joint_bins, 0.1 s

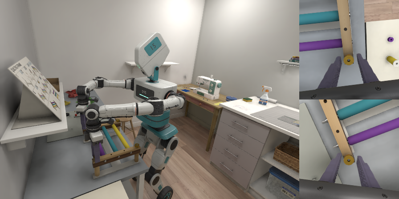R joints 94 29 -87 79 -88 95 -88, 538 -158 136, 0 0 -100, 67 75 1, 44. L joints 101 17 -106 50 -74 87 22, 613 174 135, 0 1 -100, 17 99 1, 44. Torso joints 324. Base. Camera 865 800 709, -65 -67 -35, -73 68 7

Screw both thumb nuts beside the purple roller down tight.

127 128 129 127 128 129 85 87 128 127 126 126 130 128 168 88 128 128 128 128
